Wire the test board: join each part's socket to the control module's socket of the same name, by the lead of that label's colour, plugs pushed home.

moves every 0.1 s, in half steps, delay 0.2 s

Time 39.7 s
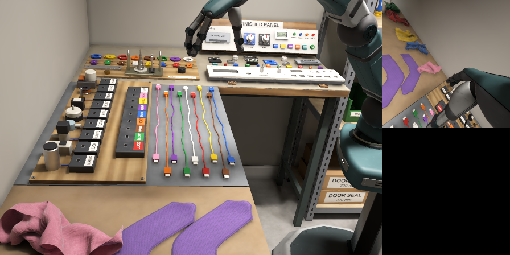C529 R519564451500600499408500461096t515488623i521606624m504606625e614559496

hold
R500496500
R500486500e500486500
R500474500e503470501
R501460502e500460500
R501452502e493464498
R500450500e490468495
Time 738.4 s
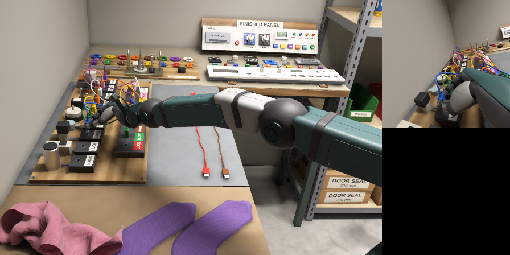C529 R436635486415553496494498600005t516533624i516561626m507545563e551586407

hold
R500502500
R500504500
hold
R497504499
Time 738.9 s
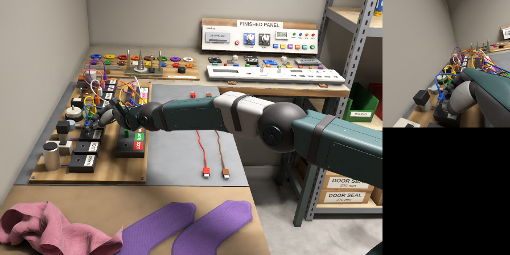C529 R436637486415553496493497600005t516533624i516561626m507545563e551587407

R496504500501500502500
R496504500500500504500
hold
hold
R499506498
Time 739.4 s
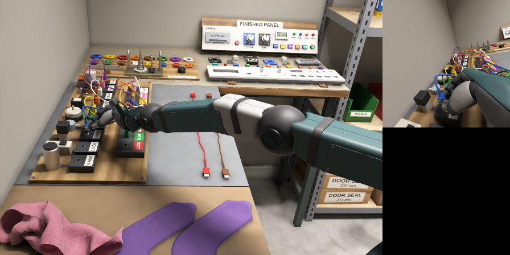C529 R435637486414551496494497600005t516533624i516561626m507545563e551589407

hold
hold
hold
R500508500t501515495i503483494
R500510500
R500510500t500516495
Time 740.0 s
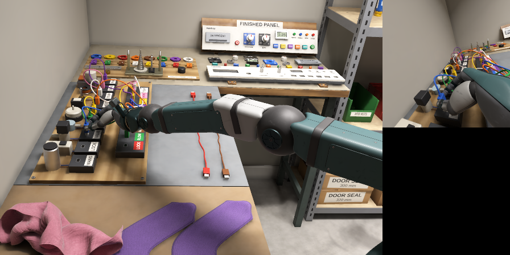C529 R435637486414551496494497600005t516533624i516561626m507545563e551589407

R499510498t500516495
R499512498
R500514500
R500514500
R499516498
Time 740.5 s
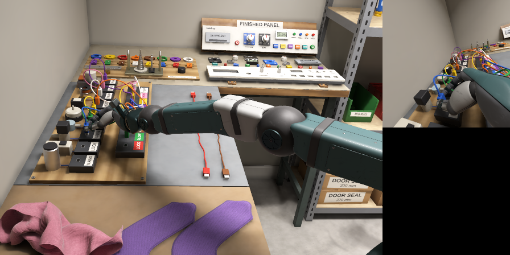C529 R436637486414551496494497600004t517533624i517560626m507545563e551590407

hold
hold
R498514501
R498514501499500498500
hold
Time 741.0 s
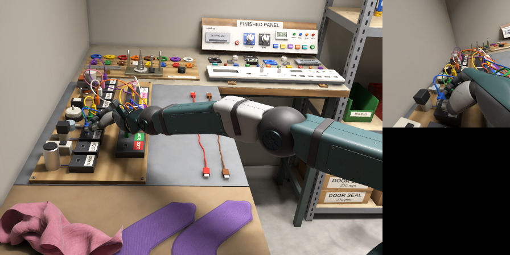C529 R436638486414551496494496600004t517533624i517560626m507545563e551590407

hold
R499516498t499521493i502478491
Rt500522492i503477490
R501516497
R501518497
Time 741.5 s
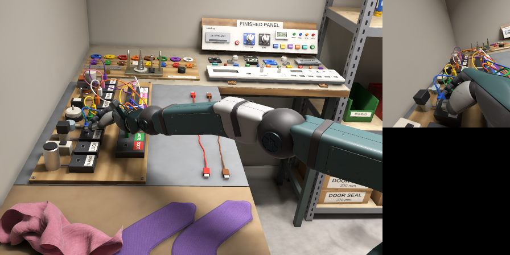C529 R436638486414551496494496600004t518533624i516560625m507545563e551591407

hold
hold
hold
R497508499t499511496i502488496
R498500501t499500500i499500500
R500500500t500498500i500502500
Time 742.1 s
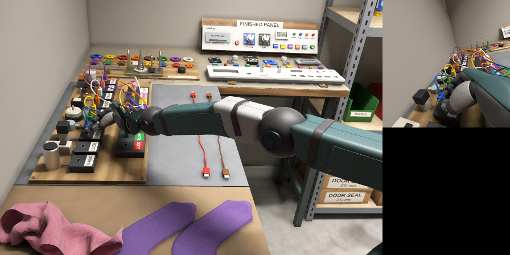C529 R436638486414551496494496600004t518533624i516560625m507545563e551590407

Rt500496500i499504500
Rt500496500i500504500
R498498501
R497490499t499498500m500498503
R497482499i500501500m500498507
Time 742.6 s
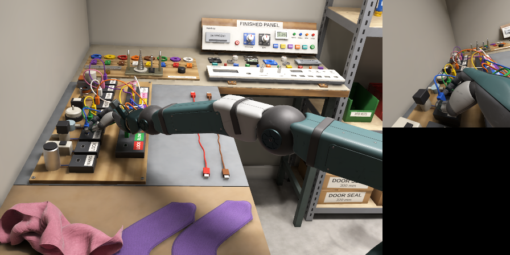C529 R436638486414552496494497600010t518529624i515564626m507545563e551589407

R496478500t498499500m500499509
R496480501
R498486501m499501504
hold
Rm500500502
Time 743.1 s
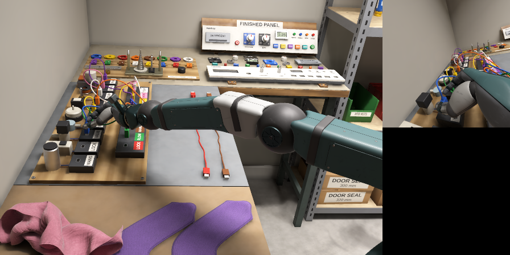C529 R435634486414552496493497600012t516527624i516567626m507543572e550587407

hold
Rt500504500i500494500m500500501
hold
Rt499504500i500494500
Rt499504500i500494500
hold
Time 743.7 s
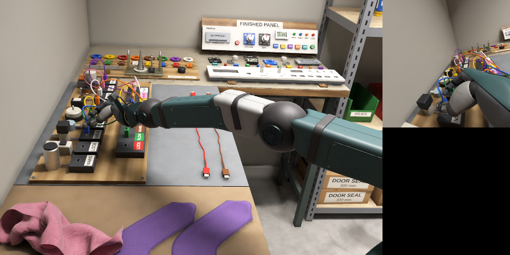C529 R435633486414552496493497600007t516530624i516562626m506543574e550587407

Rt500504500
Rt500504500
Rt500501500i500497499
R500500500t500505498i501493497m500500498
Rt500501500i500500499m500501500
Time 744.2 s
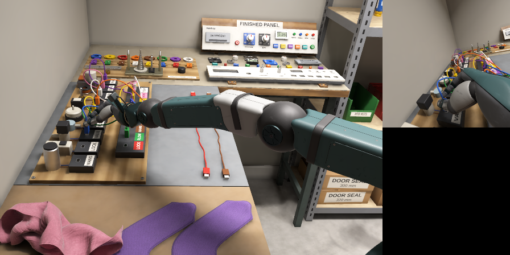C529 R435633486414552496493497600000t515535624i516557626m506543574e550587407

Ri500501500
R500500500t501505499i501495499m500500499
Rt501510496i502489496m500500497
R499504498t501509497i502490497
R499506498t500508498i501492498m500500497
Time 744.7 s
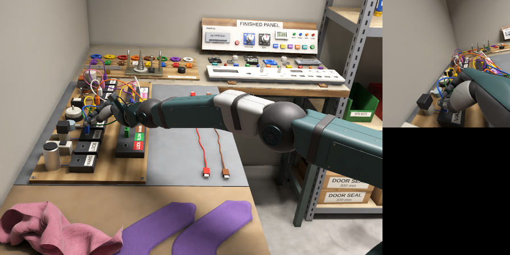C529 R435633486414552496493497600000t515537624i516555625m506544574e550587407

R499510498i501493498m500500497
R500518500i501493497m500500497
R500524500i501494498m500500497
R500530500499500498500t499506498i500495498m500500497
R500532500t499505499i500496499m500500497
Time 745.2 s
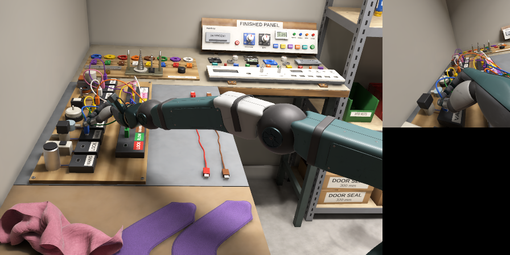C529 R435634486414551496493496600000t517537624i517553625m506544568e550589407

R502536499t498503499i500497499m500500499
R504540499m500500501
R504542499t498502499i499498499m500500503
Ri499499500m500500503
R500536500m500500503
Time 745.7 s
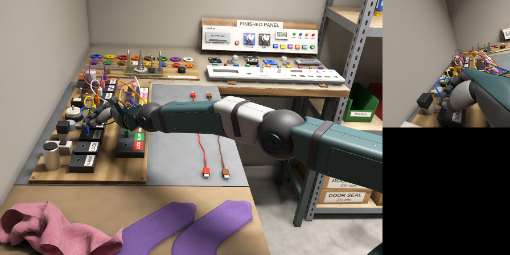C529 R434635486413550497493495600000t517537624i518553625m506544566e550591407

R499528498i499498500
R501522497i499499500
R499508496
R499502496t497502500m500500501
R499500496i500498499
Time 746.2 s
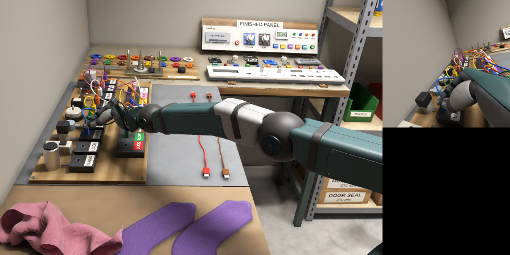C529 R435636486414551496493496600000t518537624i516554626m506544570e550591407

R499502498t498501500m500500501
Rm500500501
R502504499
Rm500499501
hold
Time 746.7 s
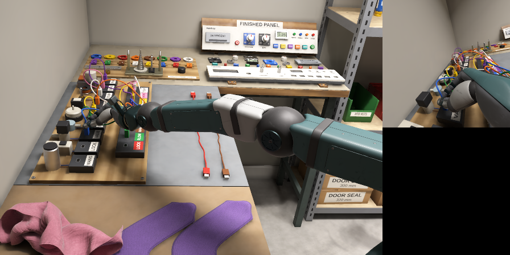C529 R435636486414551496493497600000t517537624i516556626m506544571e550589407

Rm500500501
R500502500t499498500i500501500
Rt499494500i500506500m500500502
R497502499t499491500i499509500
Rt499491500i499509500
R500496500i499508500
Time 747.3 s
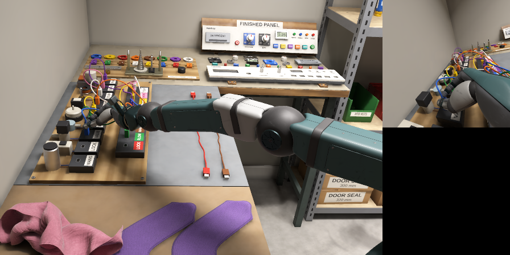C529 R434636486414552496493497600004t516532624i516560626m506543574e550590407

Rt500498500i500503500
hold
R500500500i500499500
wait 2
R506494500t500499500i500501500
R513488501
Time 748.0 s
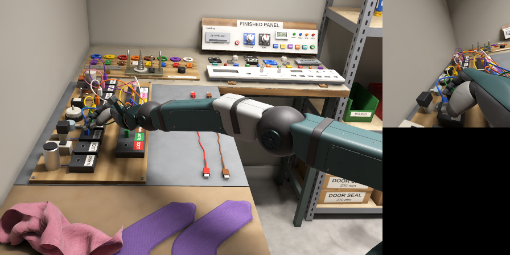C529 R434635486414552496493497600012t515527624i515566626m506543574e550589407

R522478502500502500500
R534472500500502500500
R557458498500504500500
R580448496500506500500
R601442497500508500500
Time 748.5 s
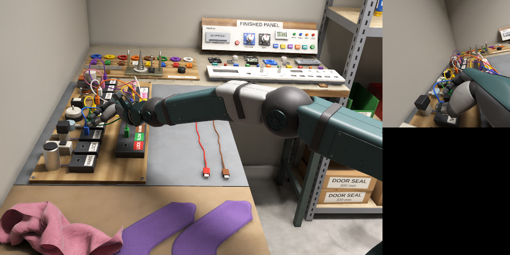C529 R441630486414551497495497600014t515526624i516567626m506543574e553570407

R615442494499510498500
R622442491499510498500
R622442489497512499500
R620446479490512497500
R611454461479512495500
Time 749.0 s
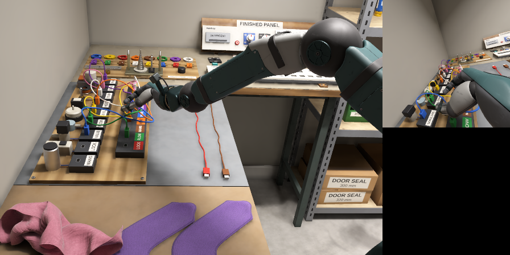C529 R470615485414551505504496600014t515526624i516567626m506543574e569538403

R586470426457512488500
R558488396440514482500
R541500380432516476500
R535504374432518472500
R534504372434520467500
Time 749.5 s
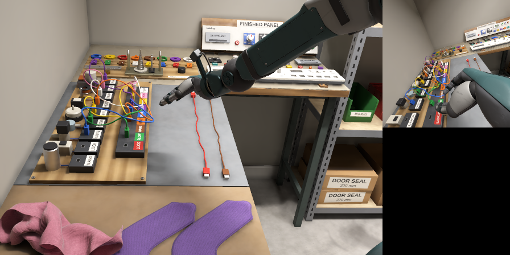C529 R492607470419558499515524596014t515526624i516567626m506543574e582520391

R532502371437522461500
R531502369442522457500
R529502370449522453500
R529502370455522448500
R529504370460520442500
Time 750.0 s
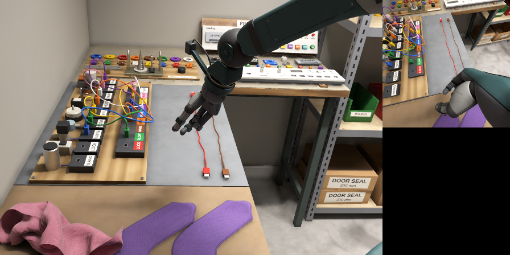C529 R504609432438574473550563560014t515526624i516567626m506543574e586512377

R529504370466518438500
R529504370476516434500
R530504372483512432500
R528504379492506431500
R523504396499502439500
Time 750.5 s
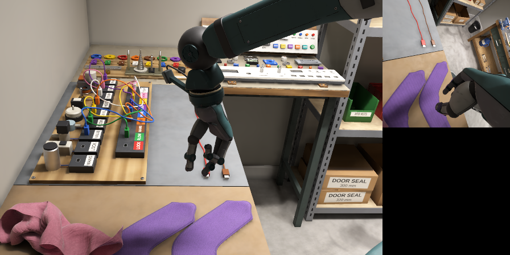C529 R513610396476588458587539531014t515526624i516567626m506543574e575516372

R517502419502498452500
R510500458500498472500
R504500488
hold
hold
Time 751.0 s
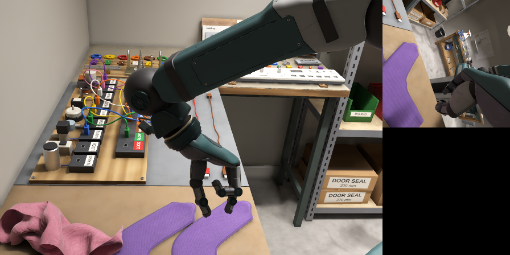C529 R519611375512590458596500529014t515526624i516567626m506543574e564523367

R501500502500500500500
B500500493
R500500500 B500500479
R501500502 B500500463
B500500449
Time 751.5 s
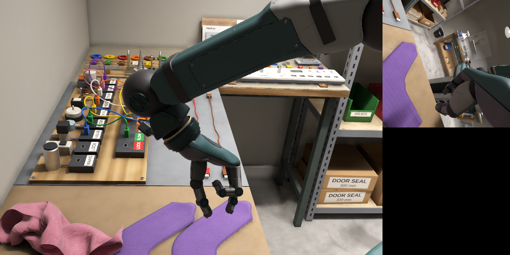C529 R520611376512590458596500528014t515526624i516567626m506543574e565523368

R501500504 B500500439
B500500432
R501500502 B500500428
B500500427
R501500502500500500500 B500500431
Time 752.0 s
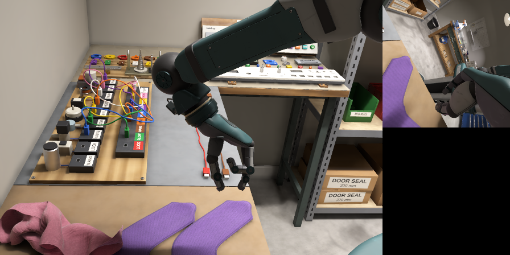C529 R528611395504590456600500510014t515526624i516567626m506543574e571523379

B500500437
B500500447
R499500498 B500500459
B500500473
R499500496 B501500488
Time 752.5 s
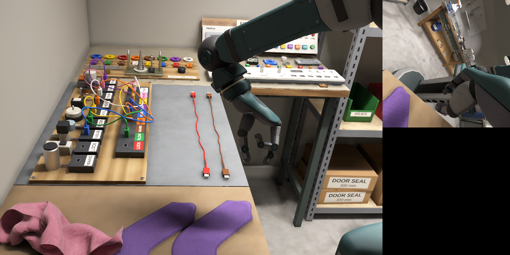C529 R544611418493590457599500485014t515526624i516567626m506543574e581523391

B506500498
B517500502
R499500503 B531500501
B544500501
B553500500
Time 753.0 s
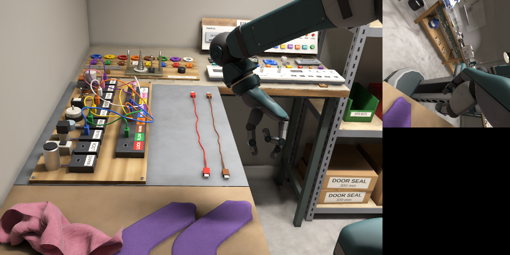C529 R548611425491590457598500481014t515526624i516567626m506543574e583523400

B560500500
B562500500
B562500500
B558500500
B551500500
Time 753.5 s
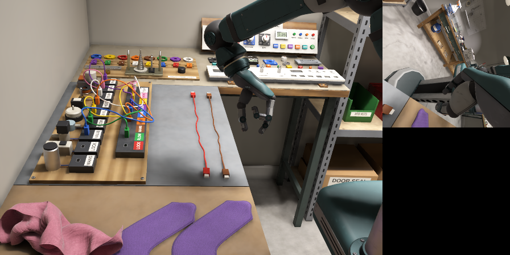C529 R545611456491590457598500481014t515526624i516567626m506543574e581523431

B542500500
B530500500
B516500500
hold
hold
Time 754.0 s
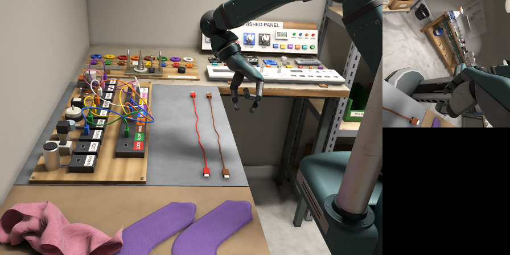C529 R544611478491590457598500481014t515526624i516567626m506543574e580523450

hold
hold
R500500500
hold
hold
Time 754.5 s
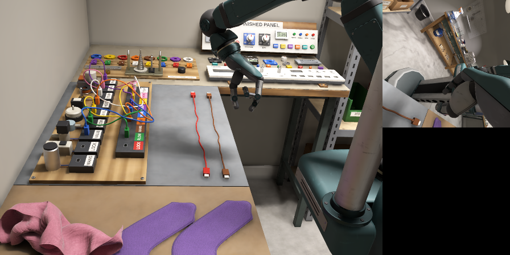C529 R544611479491590457598500481014t515526624i516567626m506543574e580523451

hold
R487534471500490500500
R472566440500482500500
R464580426500478500500
R466578430500478500500
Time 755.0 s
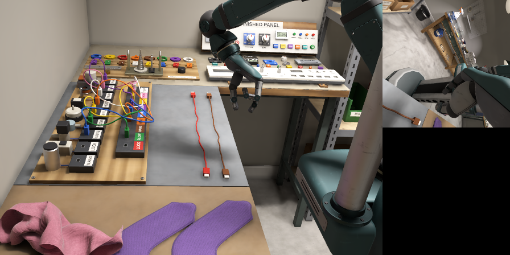C529 R542616475493590457599500485014t515526624i516567626m506543574e576524449

R471578432500478500500
R472574436500478500500
R481544460501486502500
R496514489
R503500503
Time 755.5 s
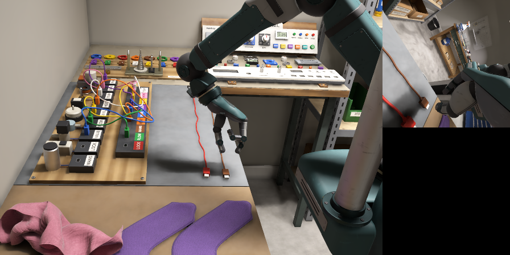C529 R534635457502590456600499504014t515526624i516567626m506543574e565530444

hold
hold
hold
R501510504497500499500
R500522506496498500500
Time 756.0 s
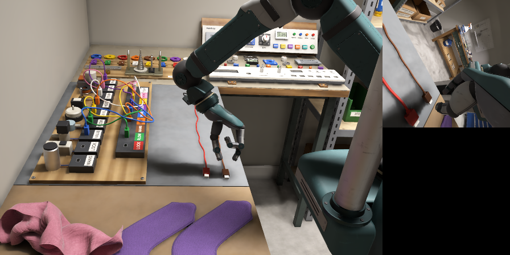C529 R533637456502590457600500506014t515526624i516567626m506543574e565531443

R499534509496498500500
R499538509
R500532506498500501500
R501524504
R502520499
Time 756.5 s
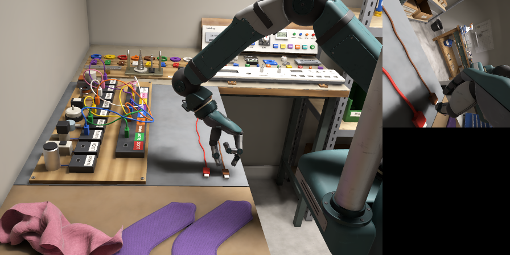C529 R533644457503589454600500507014t515526624i516567626m506543574e561536446

R500516500
R500512500
R500508500
R500504500
hold
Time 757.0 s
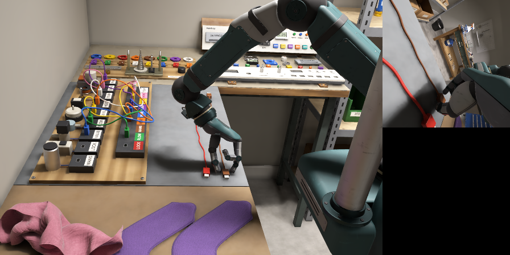C529 R533649458503588453600500507014t515526624i516567626m506543574e560538447

hold
Rt500505500i500494500
hold
Rt500505500i500494500
Rt500504500i501493500
Rt500501500i500497499
